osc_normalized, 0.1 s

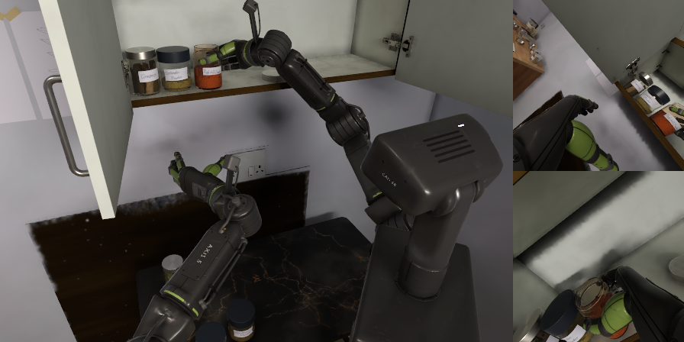R 610 -357 783, 91 26 -33, 27 -96 -1, 67, tips 17 8 125, 21 89 126, 4 91 125, -13 89 122, -27 84 111. L 513 -143 606, 39 -92 1, -92 -39 -1, 96, tips 15 12 123, 21 -106 124, 4 -106 125, -13 -107 122, -28 -104 102. Camera 102 461 1000, 35 -78 -51, -91 -41 0

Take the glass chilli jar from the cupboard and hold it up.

[-0.002, 0.004, 0.009, 0.000, 0.000, 0.000, -0.09, 0.000, 0.000, 0.000, 0.000, 0.000, 0.000, 0.000, 0.000, 0.000, 0.000, 0.000, 0.000, 0.000, 0.000, 0.000, 0.000, 0.000, 0.000, 0.000, 0.000, 0.000, -1.00, 0.000, 0.000, 0.000, 0.000, 0.000, 0.000, 0.000, 0.000, 0.000, 0.000, 0.000, 0.000, 0.000, 0.000, 0.000]
